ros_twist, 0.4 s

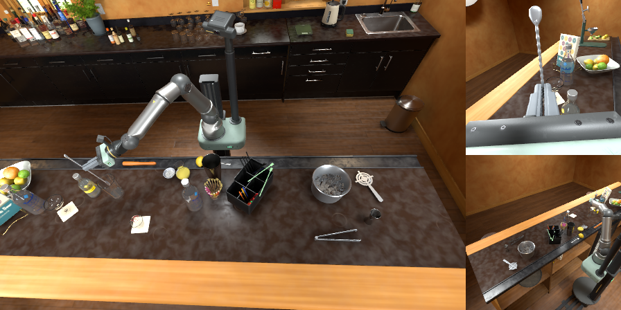R 574 -477 1344, 47 -85 -22, -88 -48 0, 3. Base. Camera 1135 254 2167, -60 -8 -80, -3 100 -7

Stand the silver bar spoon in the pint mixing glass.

twist: {linear: {x: 0.015, y: -0.030, z: -0.145}, angular: {x: 0.30, y: 0.17, z: 0.00}}
gripper: {position: 0.000}
cmd_vel: {linear: {x: 0.000, y: 0.000}, angular: {z: 0.000}}
